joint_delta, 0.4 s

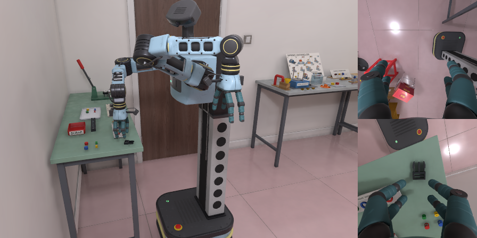R joints 86 13 -101 96 85 -80 12, 403 21 56, -1 -1 -100, 32 95 -2, 42, tips 18 -29 132, 19 29 131, -19 30 131, -19 -30 131. L joints 115 8 61 129 -124 -92 -55, 77 498 295, 0 0 -100, 0 -100 0, 112, tips 19 66 131, 19 -66 131, -19 -66 131, -19 66 131. Torso joints 656. Base. Camera 483 1254 590, -27 -89 -36, -96 29 0

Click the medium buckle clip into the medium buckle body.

R486490491486483517494501t500500500i500501500m500500500r500500500 L500500501500500500500500 B500500500
